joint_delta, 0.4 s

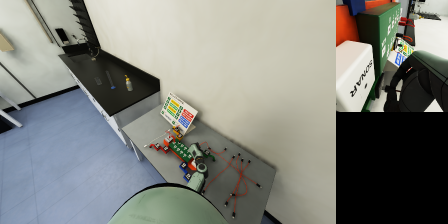R joints 38 -2 83 67 -35 -142, 592 -262 103, 63 -59 -50, 72 69 9, 1, tips 22 41 129, 25 69 131, 8 54 77, -13 51 69. Torso joints 803. Base. Head 0 44. Camera 112 0 987, 72 0 -69, 0 -100 0

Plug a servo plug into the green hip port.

R500501494506502492499t501504498i501496498m500500500r500501499 B500500500
